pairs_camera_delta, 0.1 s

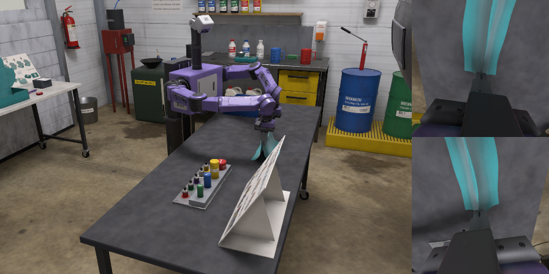R 294 29 1712, 2 91 40, 94 12 -33, 3. L 364 -49 1882, 2 92 40, -93 -12 33, 3. Base. Camera 817, -2 -92 -40

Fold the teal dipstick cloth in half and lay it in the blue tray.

R: position x=-4 y=-41 z=-9 rotation rx=-0.2 ry=+0.7 rz=+0.8 grip=+2 | L: position x=-1 y=-40 z=-10 rotation rx=-0.1 ry=+0.8 rz=+0.6 grip=+2 | base forward=+0 left=+0 turn_left=+0.0
